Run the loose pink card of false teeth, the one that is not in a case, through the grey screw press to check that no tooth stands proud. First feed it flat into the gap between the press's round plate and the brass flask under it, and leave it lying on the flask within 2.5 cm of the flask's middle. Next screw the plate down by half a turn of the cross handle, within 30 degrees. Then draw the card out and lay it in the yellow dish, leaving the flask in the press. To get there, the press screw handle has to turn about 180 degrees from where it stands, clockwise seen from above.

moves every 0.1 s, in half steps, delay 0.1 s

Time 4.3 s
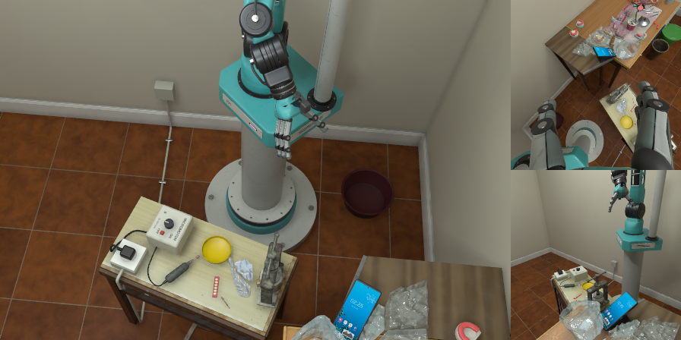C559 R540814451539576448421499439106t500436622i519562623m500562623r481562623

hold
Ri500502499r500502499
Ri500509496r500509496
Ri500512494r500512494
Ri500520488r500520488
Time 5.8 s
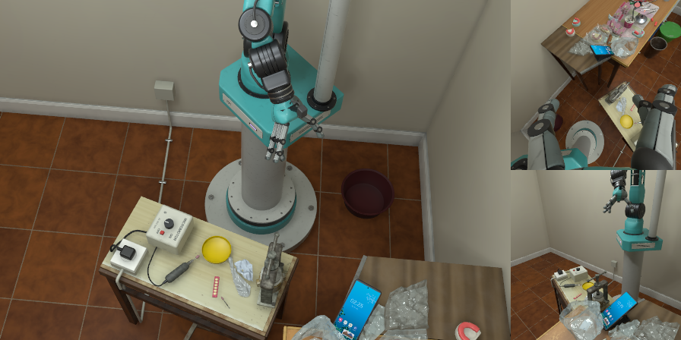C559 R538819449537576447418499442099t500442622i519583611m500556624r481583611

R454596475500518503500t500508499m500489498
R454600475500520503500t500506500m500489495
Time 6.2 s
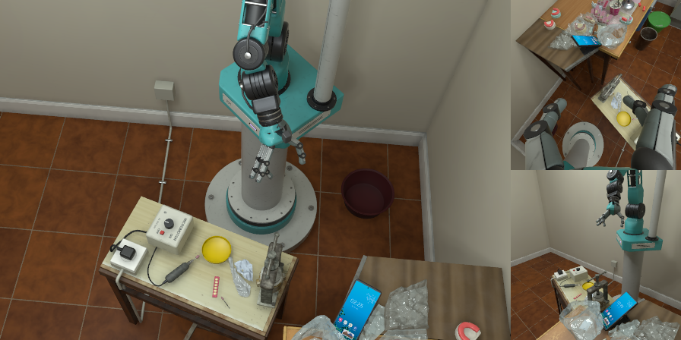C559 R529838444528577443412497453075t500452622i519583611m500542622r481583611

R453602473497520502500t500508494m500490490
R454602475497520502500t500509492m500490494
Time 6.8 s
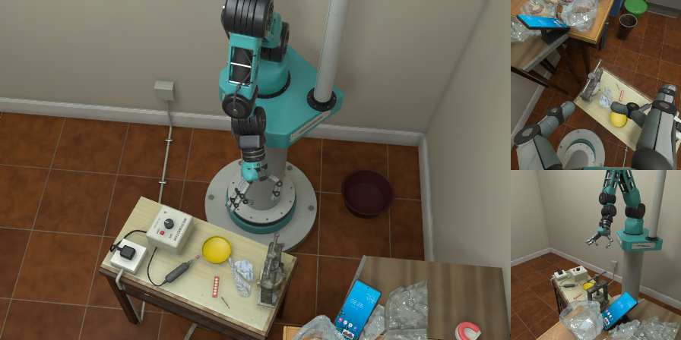C559 R515870435514576437404495473042t500466611i519583611m500523609r481583611

R454600475496520501500t500506499
R454602475494520502500t500506500
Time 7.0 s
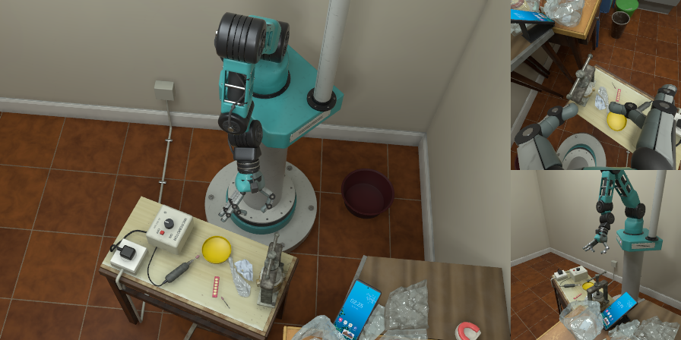C559 R510880432509575435402494480036t500471608i519583611m500522609r481583611

R453602473494520502500t500505501m500499500
R456602474496518501500t500505499i500502498m500495498r500502498
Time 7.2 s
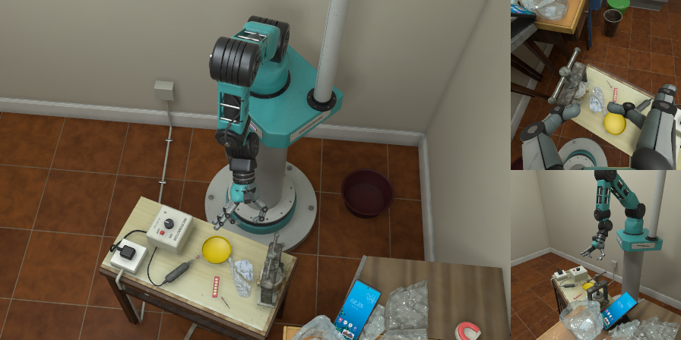C559 R505891430504574433401494487031t500474607i519583611m500520609r481583611

R457600475494516499500t500501500i500503497m500499500r500503497
R457602475496516501500t500503500
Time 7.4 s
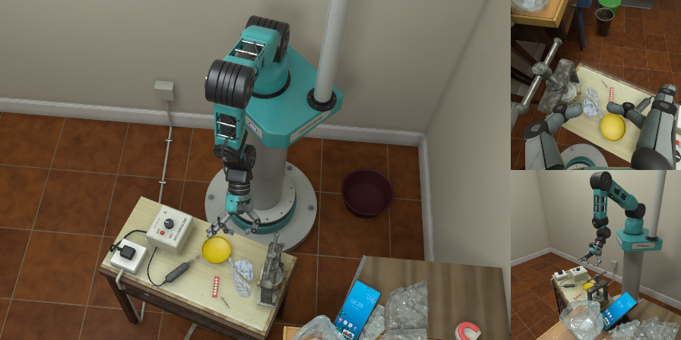C559 R501901427499573432400493494028t500476608i519583611m500519609r481583611

R458600477496514501500t500502500i500503498m500496499r500503498
R463596479496512501500t500506497i500500499m500490495r500500499
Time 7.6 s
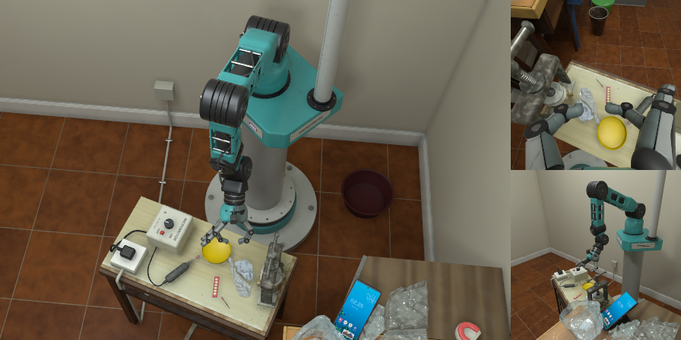C559 R496912424495572430400493499026t500477607i519583611m500518609r481583611

R464590480496510501500t500500499i500503497m500501500r500503497
R473572483497508500500t500501501
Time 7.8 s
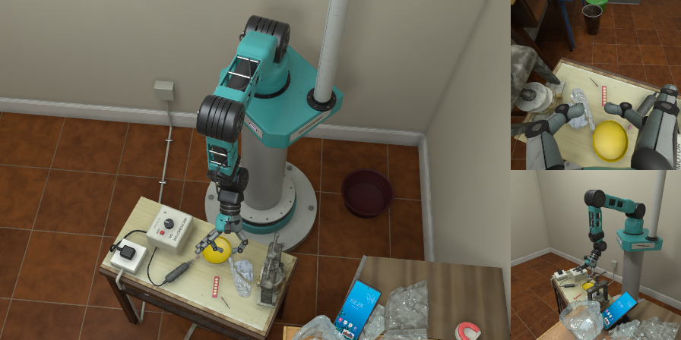C559 R492922422492571430400493504021t500479607i519584611m500515608r481584611

R480550491m500507503
R488528494498502501500t500500501
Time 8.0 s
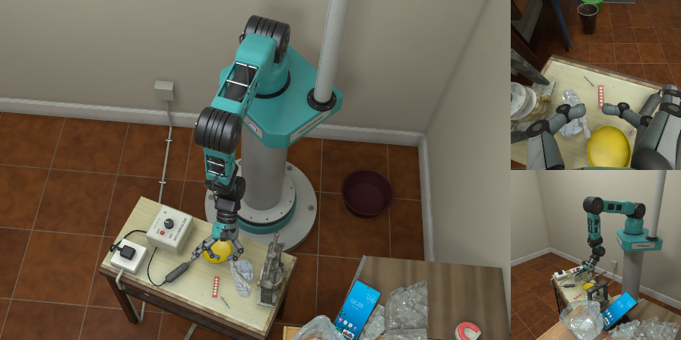C559 R489930420490570429400493507021t500480607i519585609m500515608r481585609

R495514497498502501500
R499506498
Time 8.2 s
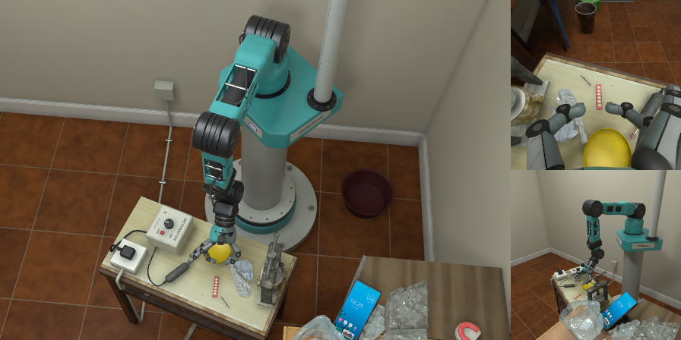C559 R487934419490570429401493508024t500480608i519586609m500518609r481586609

hold
hold
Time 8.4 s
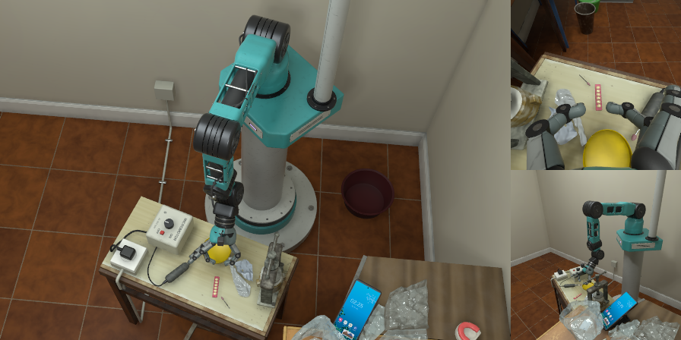C559 R487934419489569429401493508024t500480608i519586608m500519609r481586608

R500502500
R498516497
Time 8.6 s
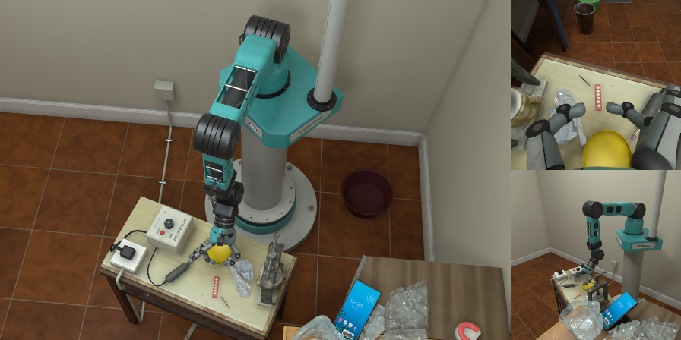C559 R487934419489569429401493508024t500480608i519586608m500519609r481586608

R495534494
R491556489
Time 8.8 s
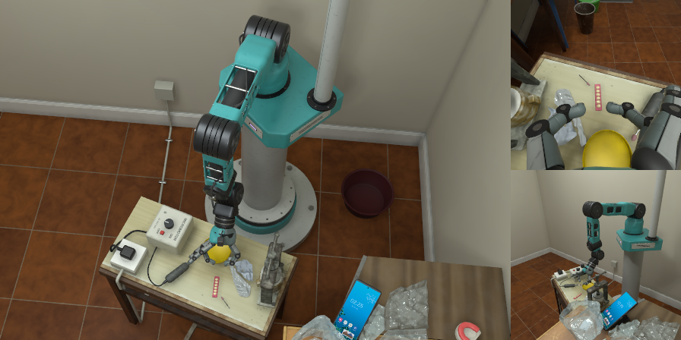C559 R487936418489569429401493508024t500480608i519586608m500519609r481586608

R489570486
R490572488
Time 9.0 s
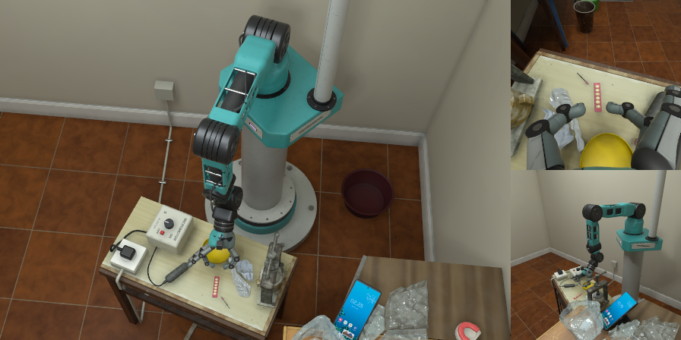C559 R486941417489569429401493508024t500480608i519586608m500519609r481586608

R493564491
R498550494
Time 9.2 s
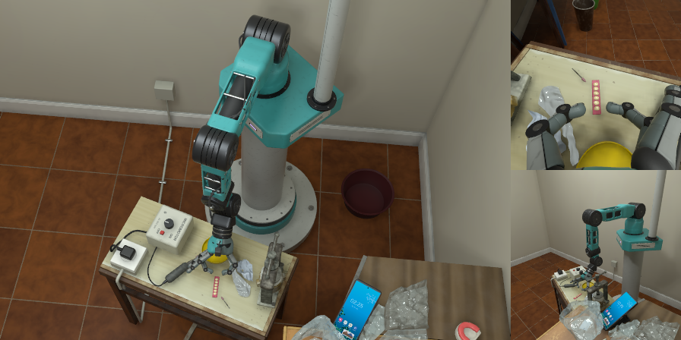C559 R485949416489569429401493508024t500480608i519586608m500519609r481586608

R499538498
R500528500
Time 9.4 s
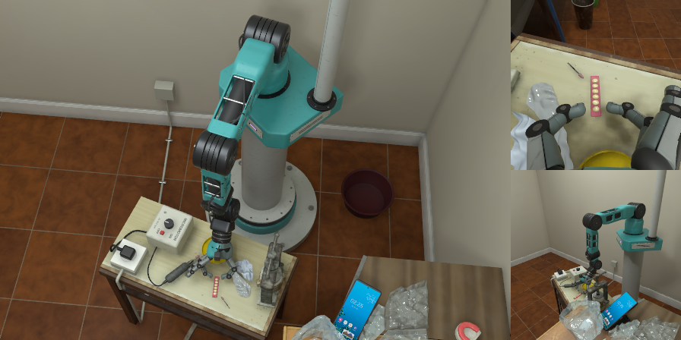C559 R485954415489569429401493508024t500480608i519586608m500519609r481586608

R500522500
Rr500499501
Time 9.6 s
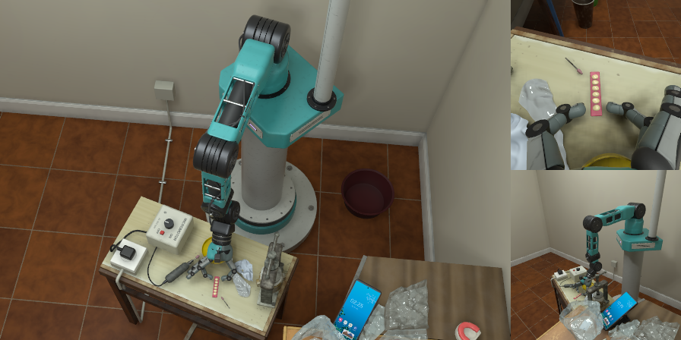C559 R485957415489569429401493508024t500480608i519586608m500519609r481587608

R500508503r500499501
R500508503t500499501
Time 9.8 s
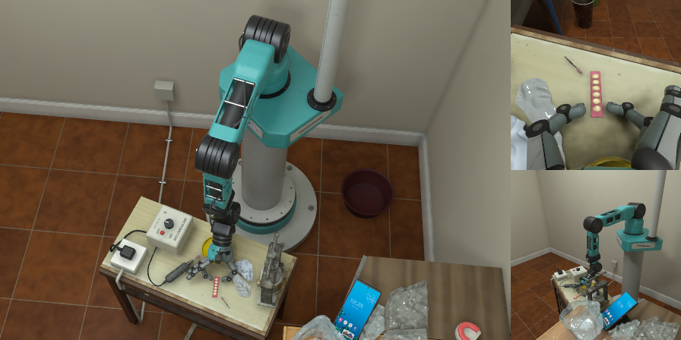C559 R485958415488569429401492508024t500480607i519586608m500519609r481589606

Rr500498502
Rt500501501m500498500r500497503
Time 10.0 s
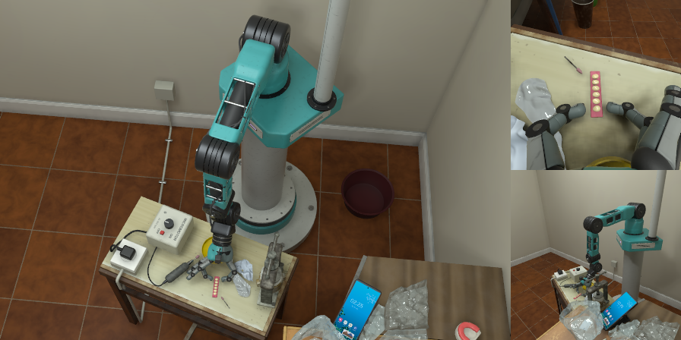C559 R485958415488569429401492508024t500480607i519586608m500519609r481589606

Rt500504501m500495500
Rr500497503
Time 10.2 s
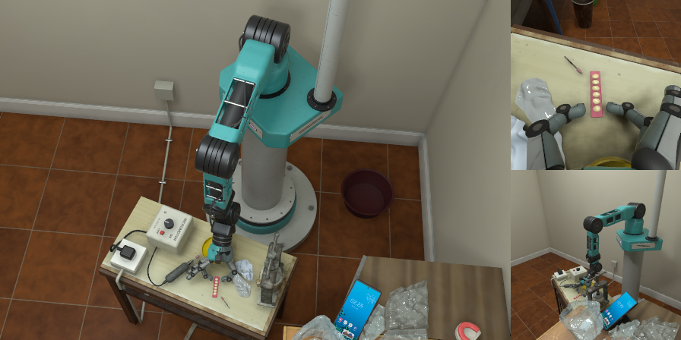C559 R485958415488569429401492508024t500480607i519586608m500519609r481589606

Rt500504501m500495500
Rt500503500m500495500
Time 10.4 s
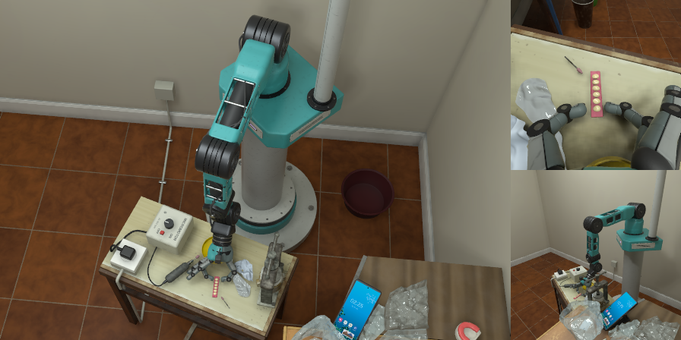C559 R485958415488569429401492508019t500482607i519586608m500516609r481589606

Rt500503500m500495500
Rt500503500m500495500
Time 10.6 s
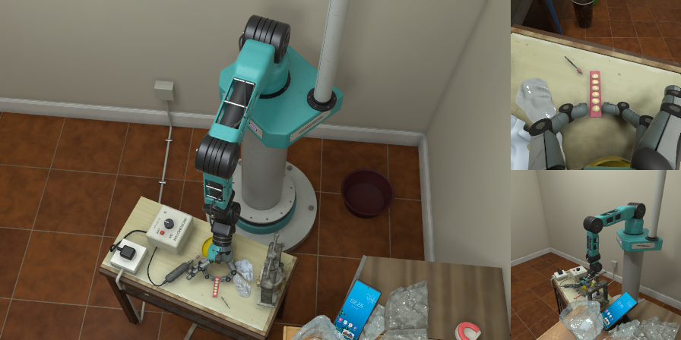C559 R485958415488569429401492508016t500483607i519586608m500513609r481589606

Rt500503500m500499500
Rt500500499i500500501m500498499
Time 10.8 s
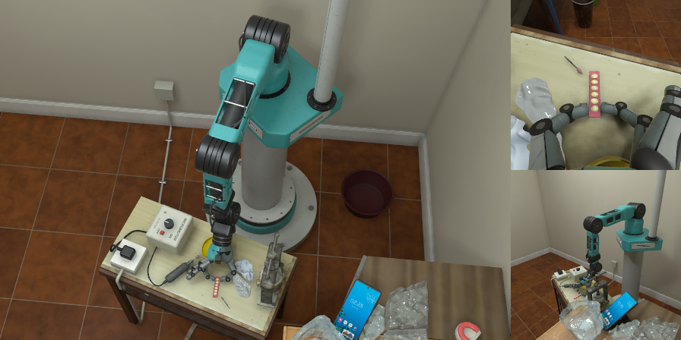C559 R485958415488569429401492508013t500484607i519586608m500511609r481589606

Rt500502499i500497503m500494497r500495505
R500506503t500503498i500495504m500492495
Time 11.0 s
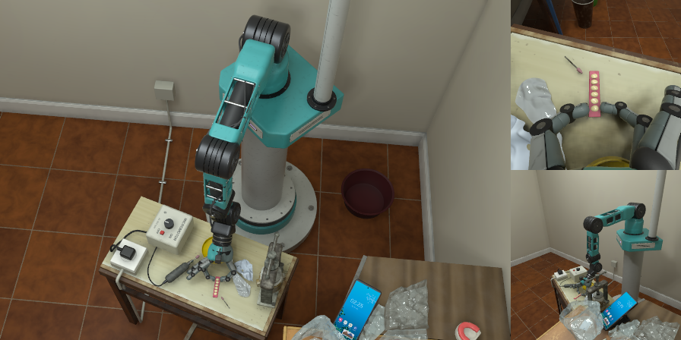C559 R485958415488569429401492508012t500484607i519586608m500511610r481589606

R500496503i500493506m500493496
R500482503t500505498i500493505m500493496r500494506
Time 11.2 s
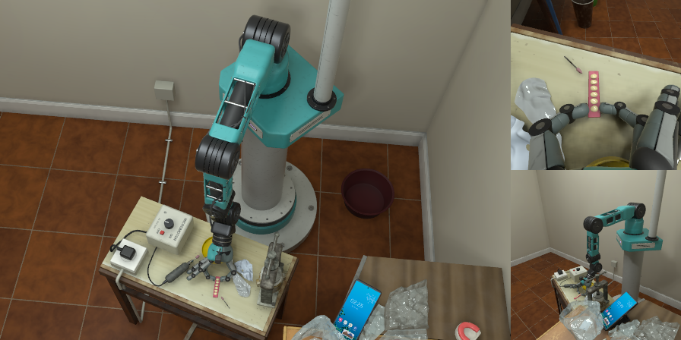C559 R485958415488569429401491508011t500484607i519584611m500510609r481588606

R500462500499496496500i500495504m500493497r500493506
R500444500499490498500t500504499m500494497r500494505
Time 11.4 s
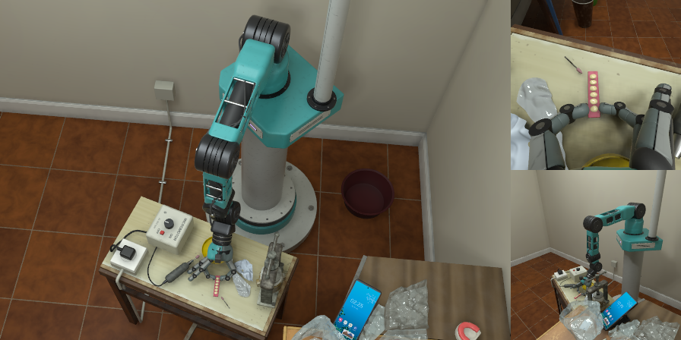C559 R485957415488570429401492508011t500484607i519579615m500510609r481585609

R500430500500484500500t500502500i500497502m500496499r500495504
R503424500502476499500i500501499m500497499r500495504
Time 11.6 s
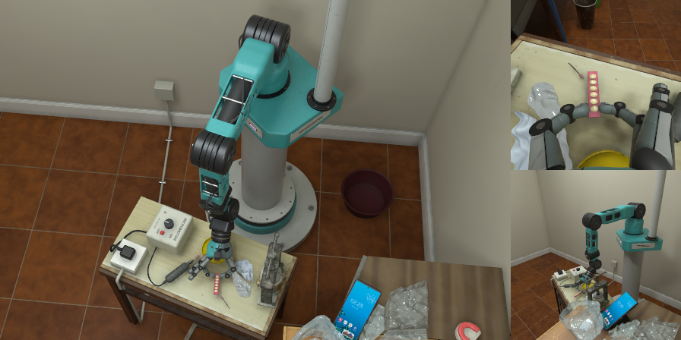C559 R485951415491569428400493505011t500485607i519577616m500510609r481582613

R508434501502462499500i500502498m500496498r500497502
R515452503503450500500t500503499i500501499m500495497r500499501
